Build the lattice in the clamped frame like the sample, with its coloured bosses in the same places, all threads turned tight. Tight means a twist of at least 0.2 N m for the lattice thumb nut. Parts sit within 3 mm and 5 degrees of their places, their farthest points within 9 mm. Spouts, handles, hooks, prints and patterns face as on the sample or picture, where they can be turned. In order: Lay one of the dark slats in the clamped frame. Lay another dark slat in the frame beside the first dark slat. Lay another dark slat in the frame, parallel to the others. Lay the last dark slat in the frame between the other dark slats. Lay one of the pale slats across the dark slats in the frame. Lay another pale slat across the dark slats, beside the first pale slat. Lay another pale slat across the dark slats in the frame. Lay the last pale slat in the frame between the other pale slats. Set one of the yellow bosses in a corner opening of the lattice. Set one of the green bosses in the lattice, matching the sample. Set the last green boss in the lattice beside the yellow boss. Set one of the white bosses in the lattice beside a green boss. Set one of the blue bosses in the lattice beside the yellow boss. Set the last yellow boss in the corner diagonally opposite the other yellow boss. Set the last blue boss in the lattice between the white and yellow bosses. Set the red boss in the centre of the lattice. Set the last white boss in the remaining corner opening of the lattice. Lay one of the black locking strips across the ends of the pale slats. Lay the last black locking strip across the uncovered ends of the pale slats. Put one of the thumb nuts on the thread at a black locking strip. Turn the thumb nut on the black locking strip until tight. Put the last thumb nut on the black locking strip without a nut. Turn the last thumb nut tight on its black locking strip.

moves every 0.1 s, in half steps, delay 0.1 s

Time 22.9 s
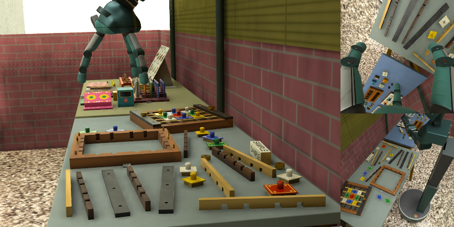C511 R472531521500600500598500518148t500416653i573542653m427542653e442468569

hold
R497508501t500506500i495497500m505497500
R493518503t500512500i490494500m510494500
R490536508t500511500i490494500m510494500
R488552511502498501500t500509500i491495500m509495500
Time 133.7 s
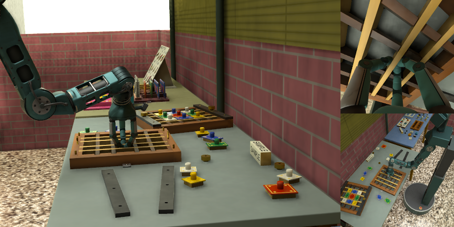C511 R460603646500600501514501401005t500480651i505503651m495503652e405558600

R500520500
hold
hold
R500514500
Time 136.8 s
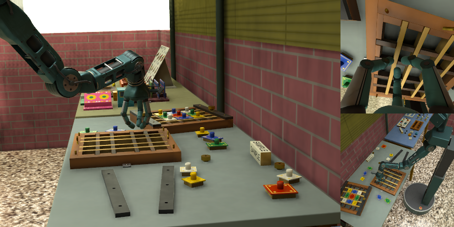C511 R471593685498600499481498402024t500480652i518510651m482510651e420543625

R518498555501514498500
R511498538501510498500t500498501
R504498522
hold
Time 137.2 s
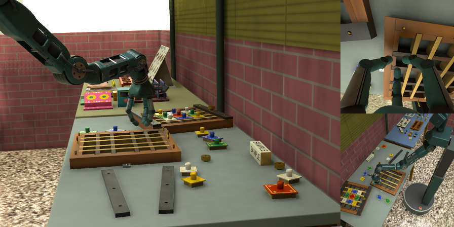C511 R474593695499600499474498404027t500478653i519511652m481511652e423536632

hold
hold
B503500500
B512500500
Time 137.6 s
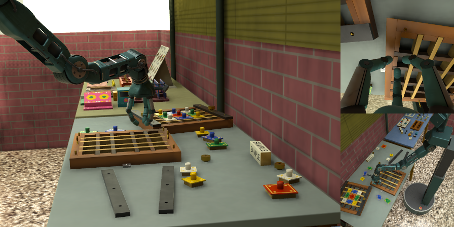C511 R474593695499600499474499404027t500478653i519511652m481511652e423537632

B526500500
B539500500
B549500501
R509506501 B557500501
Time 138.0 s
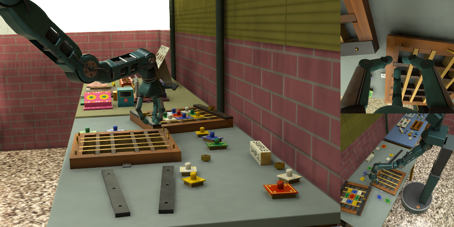C511 R489592697499600499474499403027t500478653i519511652m481511652e438537634

B561500501
B561500501
B558500501
B551500500
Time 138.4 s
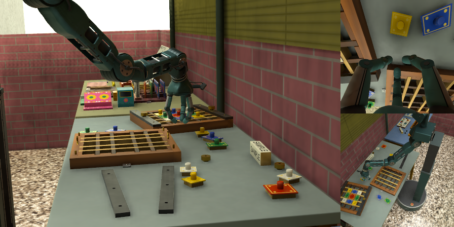C511 R515593702499600499474499403027t500478653i519511652m481511652e465536639

B542500500
B531500500
B518500500
hold
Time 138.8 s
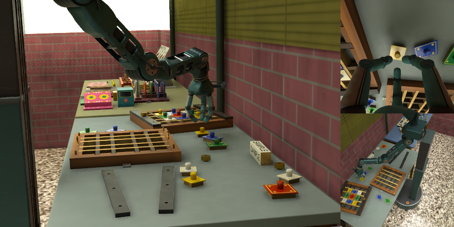C511 R530593705498600499474499403027t500478653i519511652m481511652e479536641

hold
hold
hold
hold
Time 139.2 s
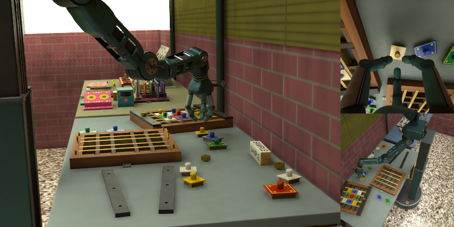C511 R529592704499600499474499403027t500478653i519511652m481511652e479536641

R501524498501502498500
R497542498502506497500t500501500i499499500m501499500
R495542497
R498528499t500503500i498499500m502499500
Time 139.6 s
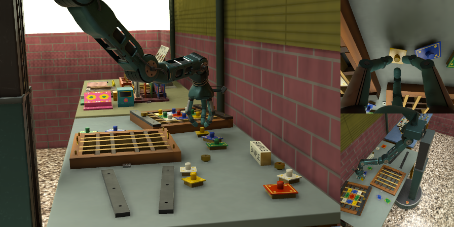C511 R529599704500600500472500404026t500479652i518511652m482511652e477538640

R500518500t500503499i496498499m504498499
R502512501t500502500i498499500m502499500
R500508500t500501499i498499499m502499499
R500506500t500504499i495497498m505497498
